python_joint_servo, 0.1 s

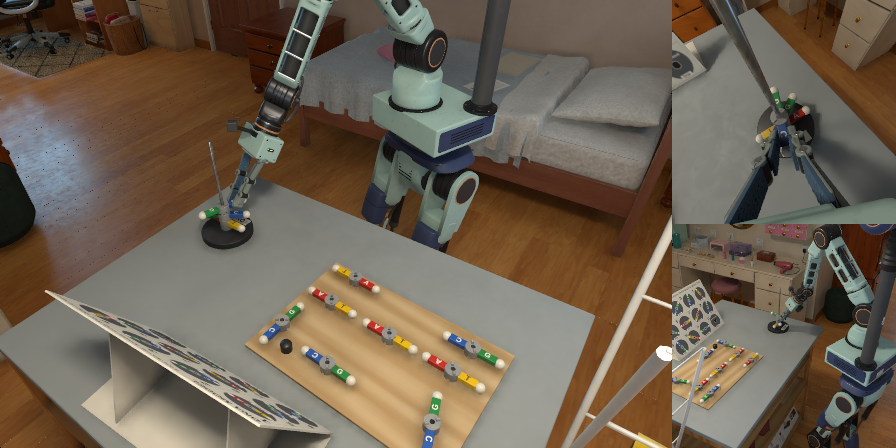R joints -13 36 -21 125 134 20 45, 570 -32 937, 55 2 -83, 6 -100 1, 15. Torso joints 433. Base. Camera 892 942 1641, -42 -66 -63, -84 55 -2
arm.servo_j([-0.229, 0.636, -0.373, 2.179, 2.334, 0.342, 0.779])
arm.gripper.move(0.015)
torso.move(0.433)
base.move(0.000, 0.000, 0.000)

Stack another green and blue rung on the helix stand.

arm.servo_j([-0.229, 0.645, -0.374, 2.177, 2.337, 0.349, 0.775])
arm.gripper.move(0.000)
